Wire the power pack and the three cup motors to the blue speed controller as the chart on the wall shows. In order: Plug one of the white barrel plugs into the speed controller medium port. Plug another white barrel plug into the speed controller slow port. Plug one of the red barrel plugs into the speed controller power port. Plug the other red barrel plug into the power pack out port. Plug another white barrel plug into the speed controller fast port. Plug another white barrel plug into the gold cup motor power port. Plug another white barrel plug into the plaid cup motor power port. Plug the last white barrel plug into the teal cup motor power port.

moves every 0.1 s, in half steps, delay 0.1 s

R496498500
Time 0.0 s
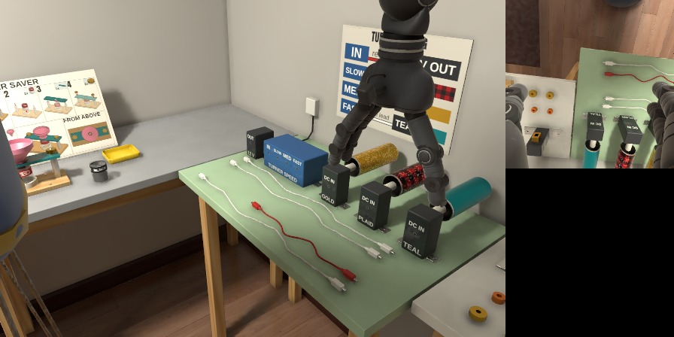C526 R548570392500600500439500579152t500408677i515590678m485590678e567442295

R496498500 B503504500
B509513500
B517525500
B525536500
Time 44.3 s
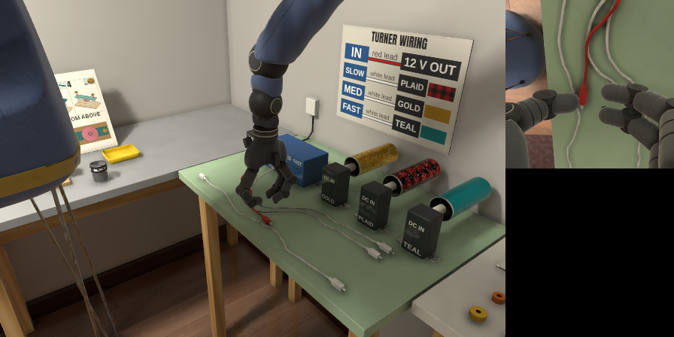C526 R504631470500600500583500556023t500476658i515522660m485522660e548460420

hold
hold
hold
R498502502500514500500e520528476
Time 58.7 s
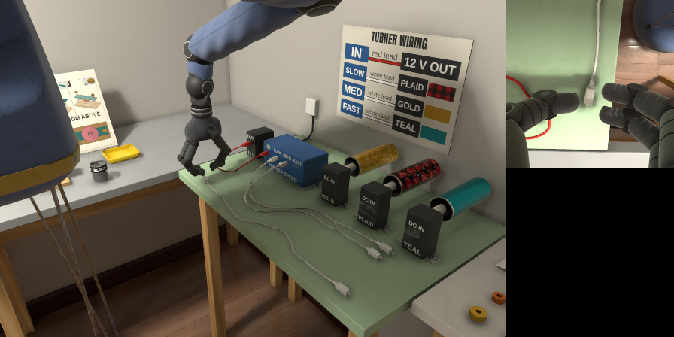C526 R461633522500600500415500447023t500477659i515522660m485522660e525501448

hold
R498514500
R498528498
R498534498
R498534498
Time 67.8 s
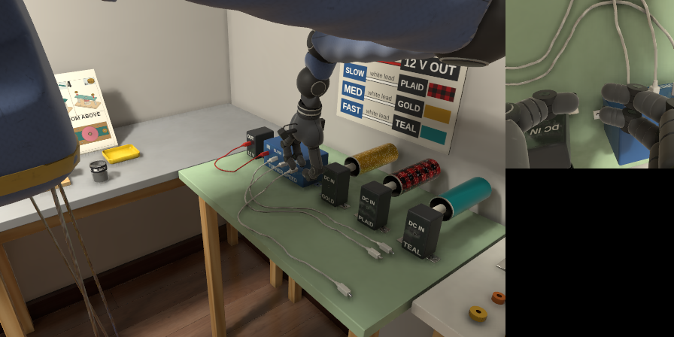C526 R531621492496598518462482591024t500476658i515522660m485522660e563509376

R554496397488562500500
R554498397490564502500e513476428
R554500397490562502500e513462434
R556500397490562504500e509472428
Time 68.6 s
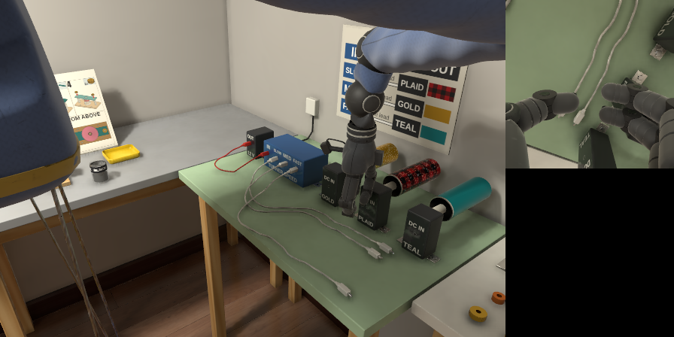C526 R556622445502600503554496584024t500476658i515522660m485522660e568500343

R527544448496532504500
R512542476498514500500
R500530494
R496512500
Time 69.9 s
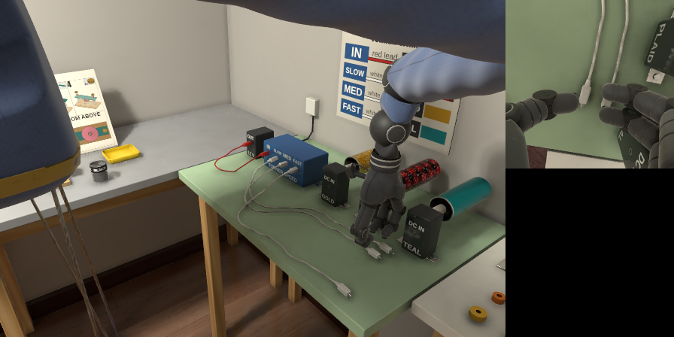C526 R562633433500600500573500568024t500476658i515522660m485522660e566504335

hold
hold
R494512496500508500500
R490528494500514498500
R492534494500510498500
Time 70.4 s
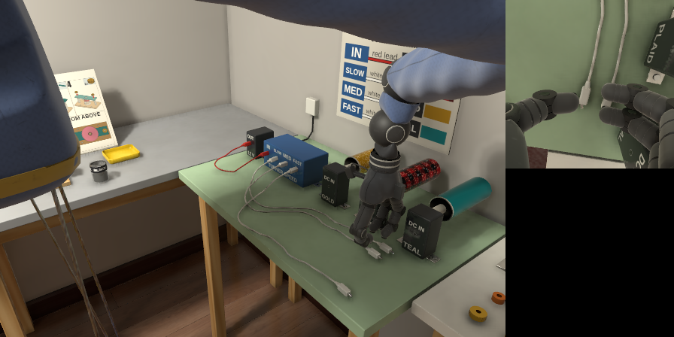C526 R562633434500600500574500567024t500476658i515522660m485522660e566505335

R492530496502506500500
R484518490e496510490
R478506484e498500488
R478504484
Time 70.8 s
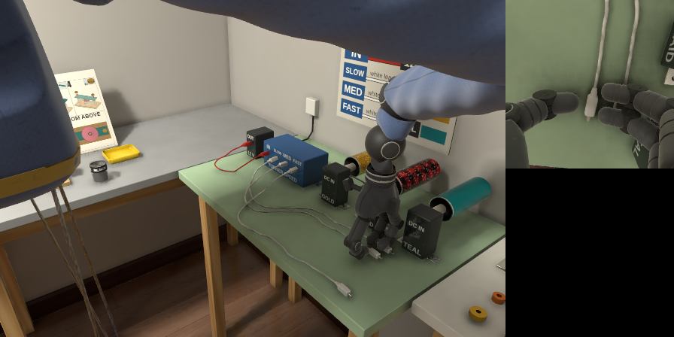C526 R560641432500600500579500562023t500476658i515522660m485521659e565509334

R482504488
R488506492
R492508496498500500500
R494508498
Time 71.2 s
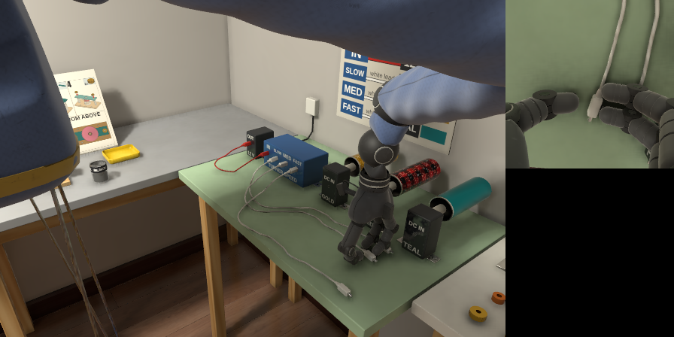C526 R557641429501600501579499562024t500476658i515522660m485523660e565509331

hold
R498506498
Rm500500502
hold
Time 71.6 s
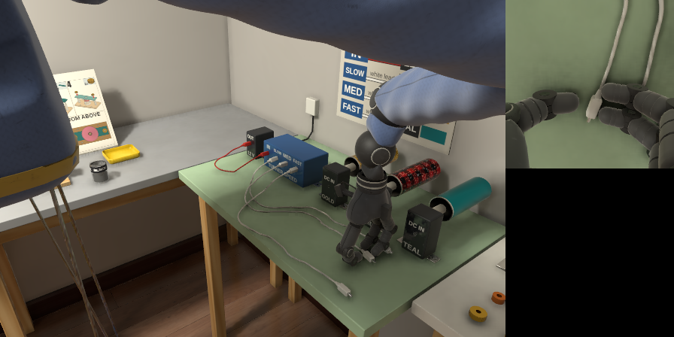C526 R556642429502600501579498562023t500476658i515522660m485522659e565510332

hold
Rm500502502
hold
R500504500
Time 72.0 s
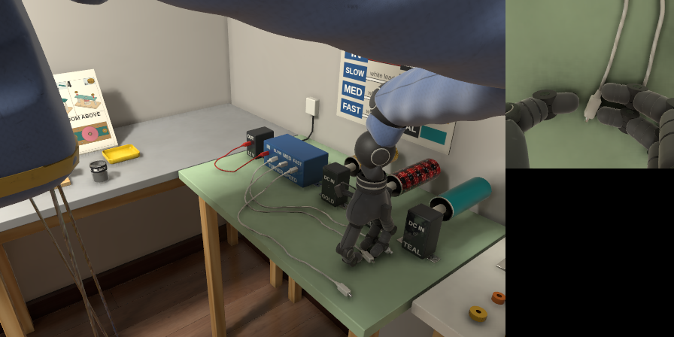C526 R556642429502600501579498562022t500476658i515522660m485520659e565510331

Rm500504502
R500502500
R498496498498502504500m500504503
R494496498498506506500m500504503
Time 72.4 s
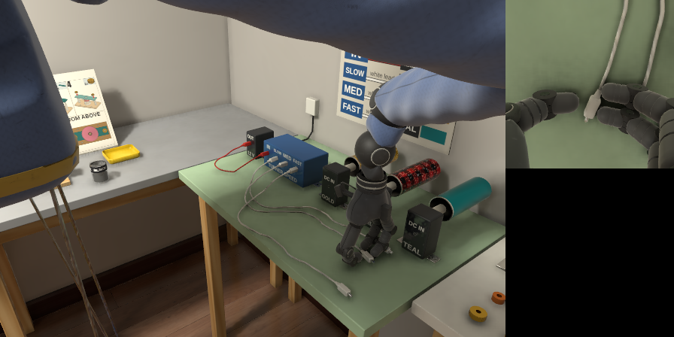C526 R556642429502600501579498562023t500476658i515522660m485520660e565510332

R490498496498512506500m500503502
R488502494498512504500m500502501
R490504496500508504500m500501500
R492506498500504502500m500500499
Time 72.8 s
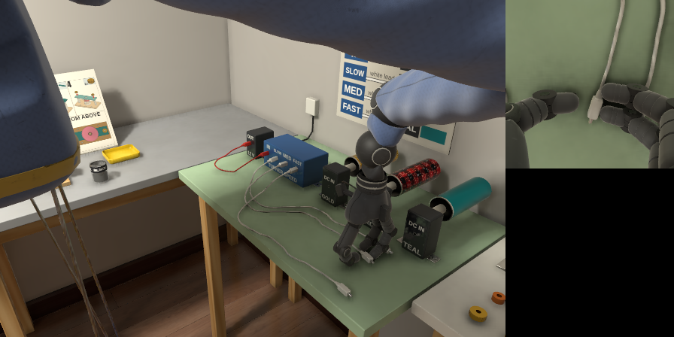C526 R555642428499600500583501556024t500476658i515522660m485524662e565510331

R494508498
hold
Rm500499501
R496504500t500505500i500495500m500496500
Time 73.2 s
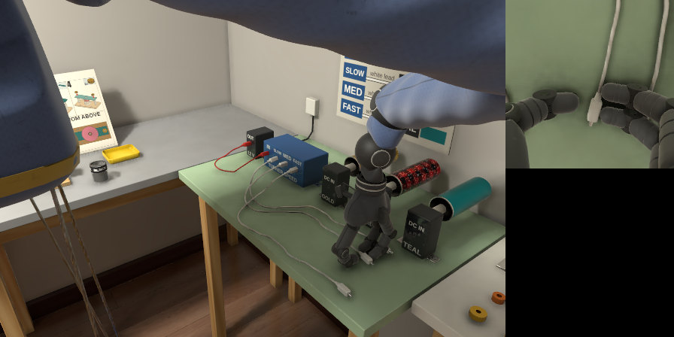C526 R554643428499600500584501555024t500476658i515522660m485523660e564511331

hold
Rm500496500
Rt500503501i500496501m500496501
Ri500496501m500496501
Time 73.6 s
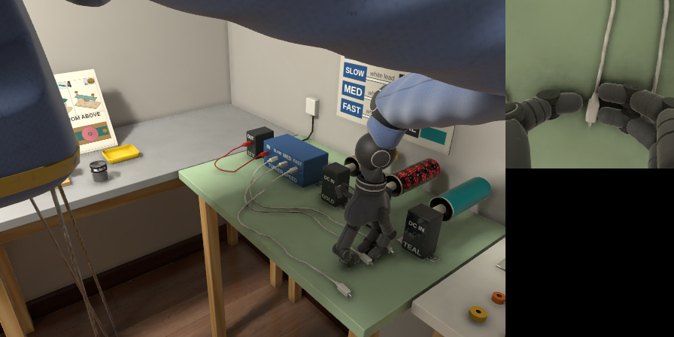C526 R554643428499600500584501555016t500481658i515518659m485520659e564511331

Rt500503501i500496501m500496501
R496504498t500503500i500495500m500496500
Rt500504500i500495500m500496500
Rt500499500i500495500m500496501
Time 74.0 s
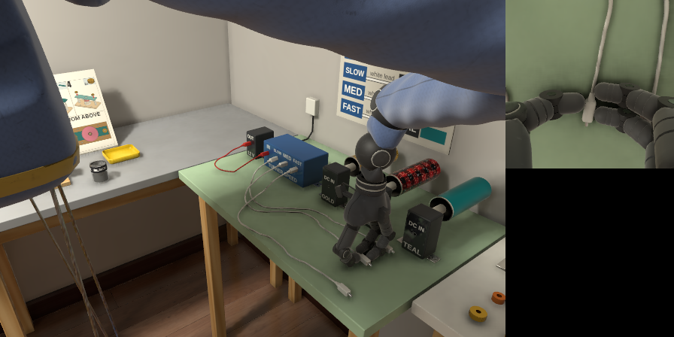C526 R554643428499600500584501555010t500483659i515514660m485516660e564511331

Rt500502498i500498499m500498499
Rt500509495i500492496m500493497
Rt500516491i500488493m500488494
Rt500517491i500487493m500487494
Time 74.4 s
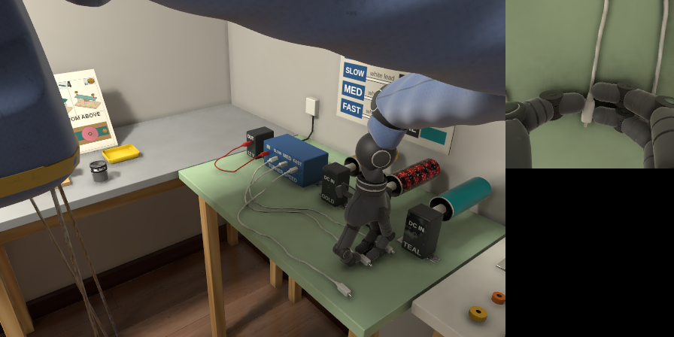C526 R554643428499600500584501555006t500484658i515511659m485514659e564511331

Ri500487493
Rt500515491
hold
Rm500486494
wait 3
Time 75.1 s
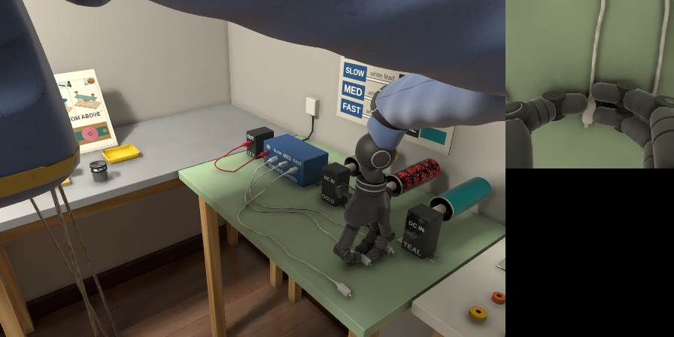C526 R554643428499600500584501555004t500486657i515511659m485514659e564511331

hold
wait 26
R496482500500496500500
R494460504500490500500
R492442516500472500500i500487493m500487493e508470510
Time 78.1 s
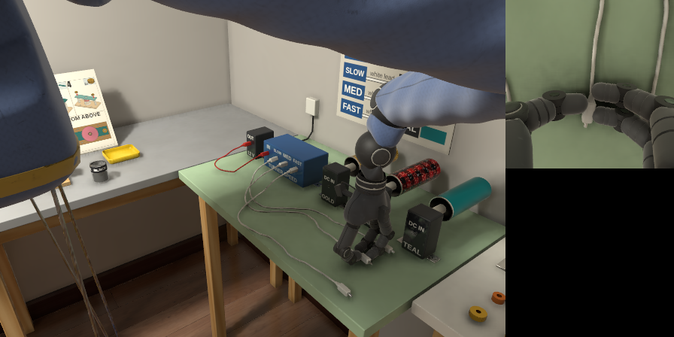C526 R554641428499600500582501557004t500486657i515511659m485514659e564510330

R488438526500452498500t500511494i500490495m500490495e512460524
R483452534500438498500i500489495m500489495
R481470536498430500500t500513492i500488494m500488494
R481478538498428500500t500515491i500486493m500486493
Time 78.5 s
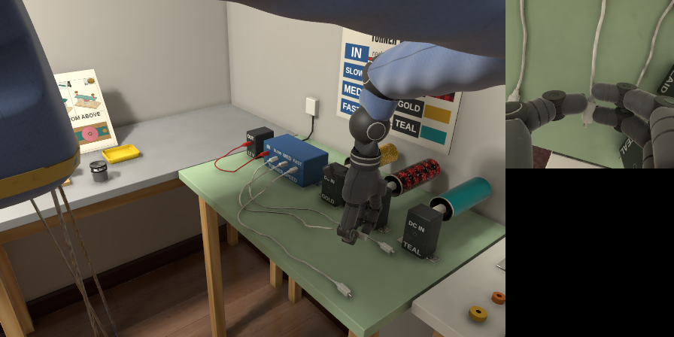C526 R551630433500600500555500584004t500486658i515511660m485514660e567503334

R477480544500428500500t500516490i500485492e505482548
R471484551500426500500e505482558
R467486561500426500500m500485492e503486570
R459492571500428500500e499496580
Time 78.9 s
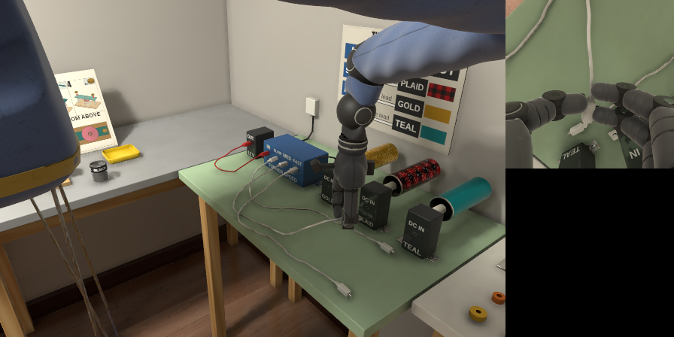C526 R547627444500600499501501600003t500486658i515511660m485514660e568499346

R455494581500428500500e494498592
R448502589500432500500e490500600
R446506595502442498500e486500602
R456510589502456498500
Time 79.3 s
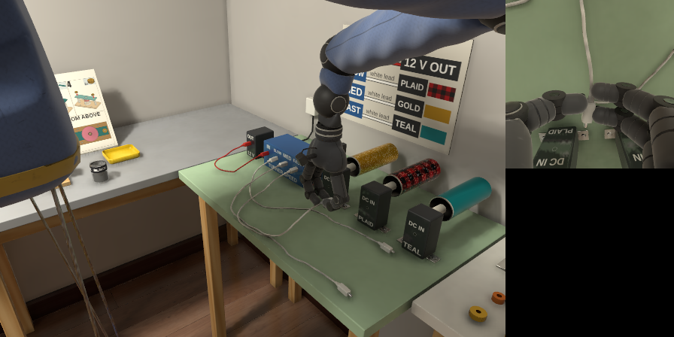C526 R537627462500600499451501587003t500486658i515511660m485514660e567498366

R473512578500470500500
R495512556500484500500
R513510534
R514504516
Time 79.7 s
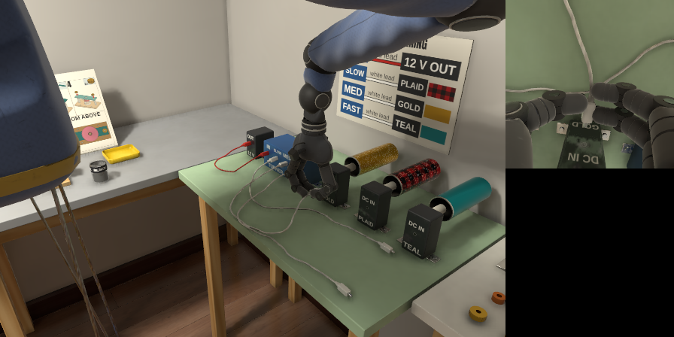C526 R534630477500600499434501576003t500486658i515511660m485514660e563499384

Rt500514492i500488493m500488494
Rt500512494i500490495m500490495
hold
hold
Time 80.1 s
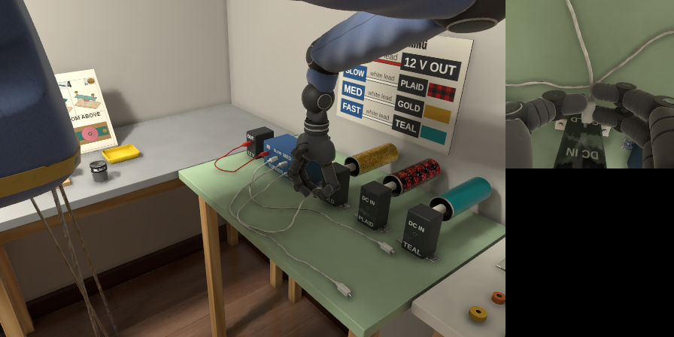C526 R535631478500600499435501576004t500486658i515511660m485514660e563500385

R502498502502498500500
R504498506502496500500
R506498506
R506498506
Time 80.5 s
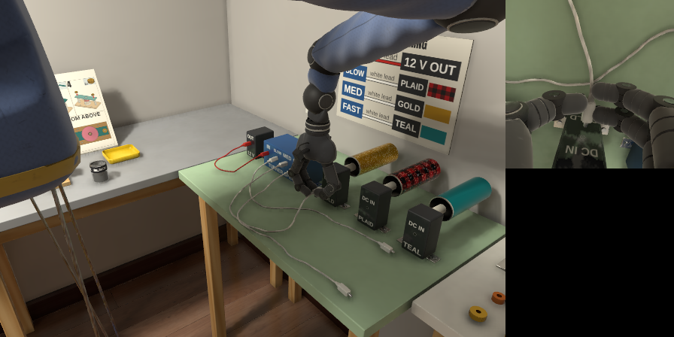C526 R536631479500600500433500575004t500486658i515511660m485514660e563500385

R506496506
R504496506
R506498506
R506498506
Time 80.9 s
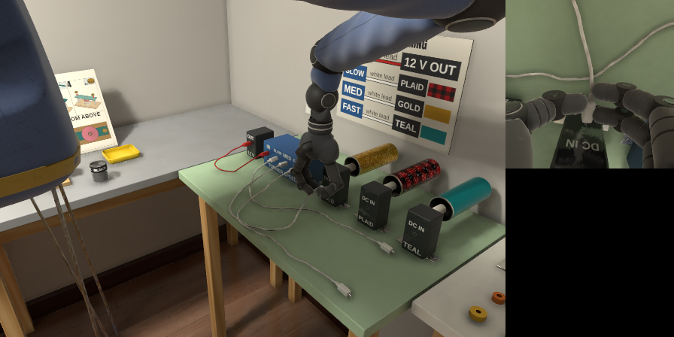C526 R538631481500600500433500575004t500486658i515511661m485514660e563500386

R506496506
R506496506
R506498506
R506498506
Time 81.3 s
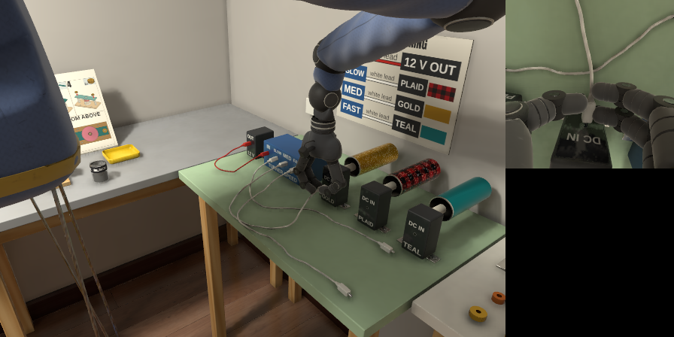C526 R539631482500600500433500575004t500486658i515511661m485514660e562500387

R508496506t500513492i500488493m500488494
R510496508t500515491i500487492m500487493
R512496510t500516490i500486491m500485492
R512496510t500517489i500485491
